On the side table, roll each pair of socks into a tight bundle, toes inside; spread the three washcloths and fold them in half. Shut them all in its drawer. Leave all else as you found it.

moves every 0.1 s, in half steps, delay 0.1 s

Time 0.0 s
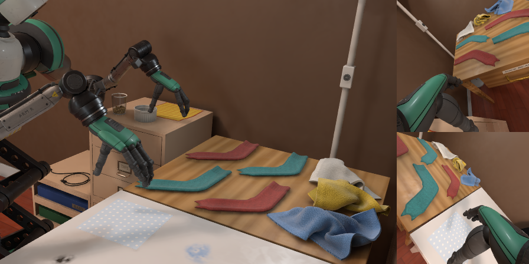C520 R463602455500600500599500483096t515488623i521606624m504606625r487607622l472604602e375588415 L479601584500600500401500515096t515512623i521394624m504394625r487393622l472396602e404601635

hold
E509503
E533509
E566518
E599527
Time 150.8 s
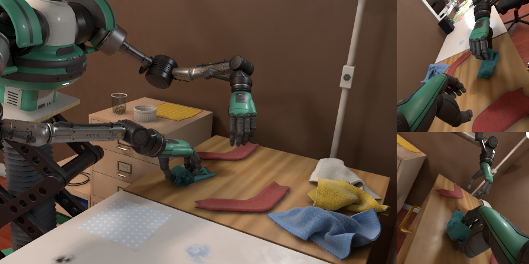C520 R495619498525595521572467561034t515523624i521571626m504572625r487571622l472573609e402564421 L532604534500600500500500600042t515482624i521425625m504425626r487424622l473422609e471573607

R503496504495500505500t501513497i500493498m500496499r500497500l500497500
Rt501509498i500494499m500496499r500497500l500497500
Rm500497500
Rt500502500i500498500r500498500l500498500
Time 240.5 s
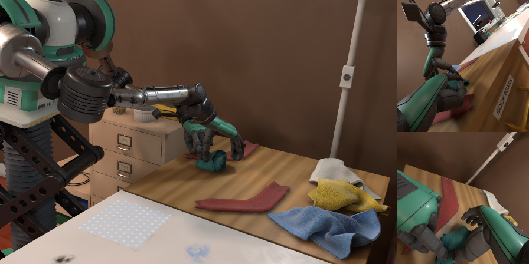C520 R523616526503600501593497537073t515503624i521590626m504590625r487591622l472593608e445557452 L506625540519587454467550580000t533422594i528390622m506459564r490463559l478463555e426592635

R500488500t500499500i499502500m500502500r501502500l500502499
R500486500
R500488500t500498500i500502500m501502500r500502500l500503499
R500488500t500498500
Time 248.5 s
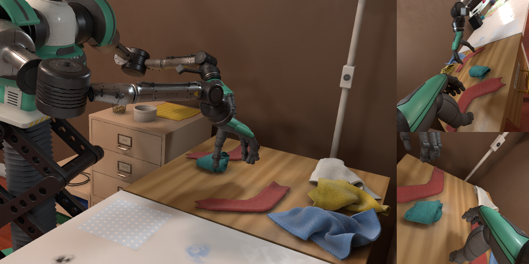C520 R528608497500600500586500552082t515498624i521595626m504596625r488596622l472596606e438551439 L520601564510598481466521592049t515485624i521421625m504421625r488419622l472414610e443573645

R524508438500514500500 L498504470504520499500t500499500i500501500m500501500r500506500l500509500
R519506455500510500500 L497506464506524499500t501487497i500507499m500503499
R511504473500506500500 L497508458506528501500t500503500i500495500m500496500r500496500l500499500
R506502480498504498500 L498508453506530501500
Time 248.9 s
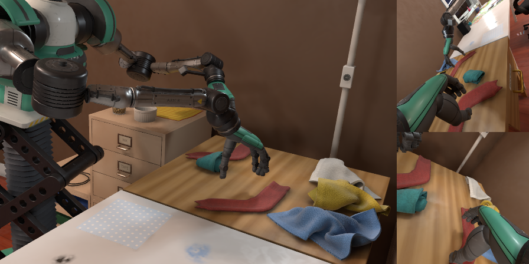C520 R533609486500600500590500544084t515497624i521596626m504596625r488597622l472596607e437551438 L519603557507598484482517597031t516475623i521430625m504428625r488428622l472425610e449576639

R506502480498504498500m500501500 L496506452508530498500i500495500
R508502480500504500500 L496506452508532498500t500508500i500494500m500494500r500494500l500494500
R506502480500504500500 L496506452508532500500t500503500i500498500m500498500r500498500l500498500
R507502482500506500500 L496508452506530501500t500507500i500493500m500493500r500493500l501493500
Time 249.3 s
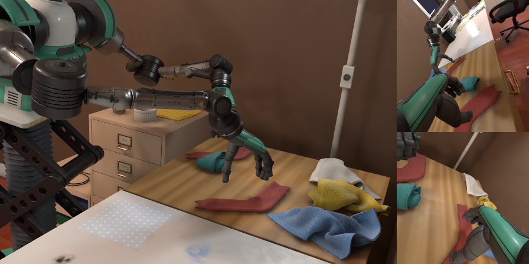C520 R534610481500600500591500541084t515497624i521596626m504596625r488597622l472596607e436551437 L518605545503599489508511599048t515485624i521422625m504421625r488421622l472419610e460577626

R508502482 L496508452506530501500t500502500i500498500m500498500r500498500l501499500
R508502482500504500500 L496508452508530500500t500507500i500493500m500493500r500493500l500494499
R506502480500504500500l500502499 L496506454508530498500t500502500i500498500m500499500r500499500l500499499
R506502480500504500500 L496508454508532498500t500507500i500494500m500494500r500494500l500496500
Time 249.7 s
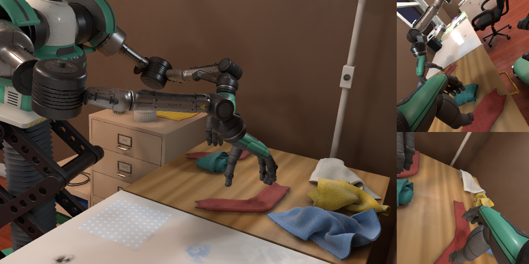C520 R536611477500600500592500538084t515497624i521596626m504596625r488597622l472596607e436551438 L518606537501600493527506596058t515489624i521417625m504417625r488416622l472414609e466577617

R508500480500504500500 L496508452506532501500t500502500i500499500m500498500r500499500
R508500480500504500500 L496506452506530501500t500507500i500494500m500493500r500493500l501496500
R507502482500504500500 L497506456506528499500t500510500i500490500m500489500r500489500l500491496
R504502489500504500500 L496504472504518499500t500511500i500489500m500489500r500489500
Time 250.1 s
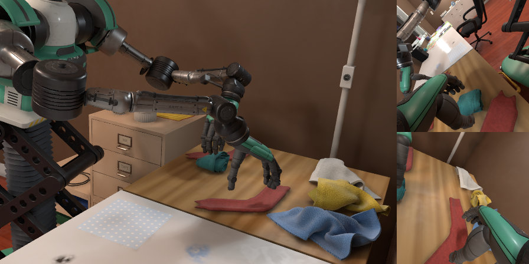C520 R538611472500600500594500535084t515497624i521596626m504596625r488597622l473596607e436551438 L517609525500600499551501586073t515497624i521409625m504409625r488408622l473410609e473573600

L498500490502506500500
Ll499494498
hold
hold
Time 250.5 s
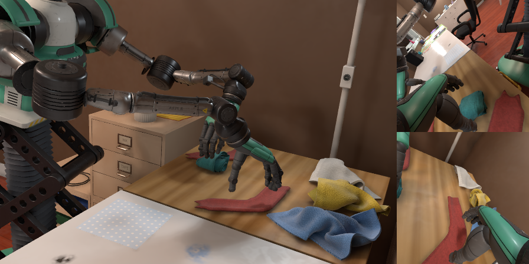C520 R538611472500600500594500534084t515497624i521596626m504596625r488597622l473596607e437551438 L517609524500600500553500585087t515504624i521402625m504402625r488402622l472403606e473572598

hold
R498506500 L500512500t500499500m500501500
R496514503 L500524500i500501500r500501500
R496520503 L500528500l500501500
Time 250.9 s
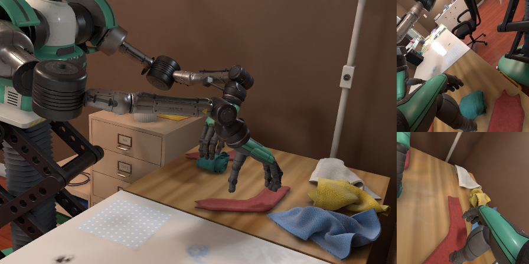C520 R538612472500600500594500534084t515497624i521596626m504596625r488597622l473596607e436552438 L517610524500600500553500585087t515504624i521402625m504402625r488402622l472401605e473573598

R498518502 L502528502t500499500l500499500
R497518505 L502528502m500501500l500501501
R497518505 L500526500t500499500i500501500r500501500
R496518503 L500526500
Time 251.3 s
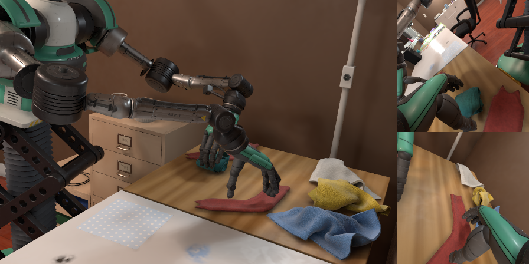C520 R537617473500600500594500534084t515497624i521596626m504596625r488597622l473596607e436554439 L517617524500600500553500585084t515503624i521404625m504403625r488403622l472402606e472575597

R498516502e500500502 L500524500t500497500i500503500m500503500r500501500l500501501
R498512502 L500516500t500496500m500501500r500503500l500502501
Lt500487501i500507501m500504500r500506500l500504502
R498502500 Lt500497500i500503500m500504500r500503500l500503501
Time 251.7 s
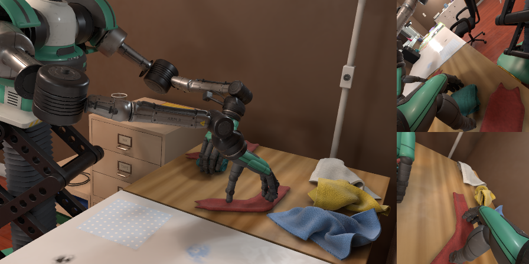C520 R537620473500600500594500534084t515497624i521596626m504596625r488597622l473596607e437554439 L517621524500600500553500585076t515497625i521408625m504406625r488406622l472406607e471576597

R500502500 Lt500492500i500505500r500506500l500504502
R500502500 Lt500502499i500500499r500501500
R500502500 Lt500498500i500504500m500505500r500504500l500505501
Lt500499500i500504500r500504500
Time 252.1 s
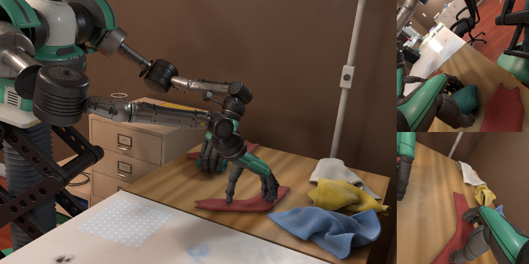C520 R537620473500600500594500534084t515497624i521596626m504596625r488597622l473596607e437554439 L517621524500600500553500585068t515493624i521412625m504410625r488410622l472411609e471576597

R500502500 Lt500496500i500506500m500505500l500505500
L500498498m500505500r500504500
R498502500 Lt500494500i500504500m500502500r500506500l500504500
R500502500 Lt501481498i500510500m500506500r500507500l500504500
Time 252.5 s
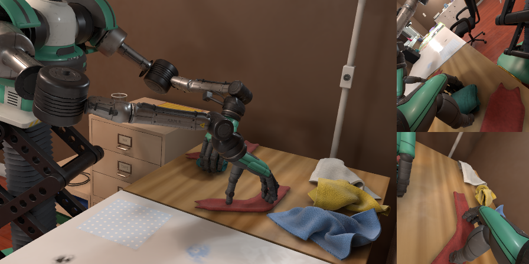C520 R537621473500600500594500534084t515497624i521596626m504596625r488597622l473596607e437555439 L517621524500600500553500585057t515489625i521418625m504416625r488416622l472416609e472575597

R500504500 L498500500t500497500i500505500m500504500r500503500l500504500
Lt500499500i500503500m500505500r500504500
R498502500 Lt500497500i500503500m500502500r500505500l500504500
Lt501482497i500510499m500504499r500506500l500505500
